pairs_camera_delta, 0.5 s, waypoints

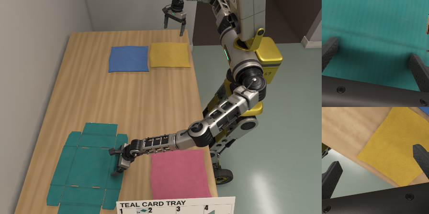R 75 -460 1430, -11 71 70, -75 -52 40, 110. L -225 278 1190, -58 47 66, 6 -79 61, 110. Base. Camera 1128, 0 -61 -79

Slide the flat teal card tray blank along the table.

R: position x=+0 y=+0 z=+0 | L: position x=+7 y=-28 z=+27 rotation rx=-0.2 ry=+0.4 rz=-0.5 | base forward=+0 left=+0 turn_left=+0.0
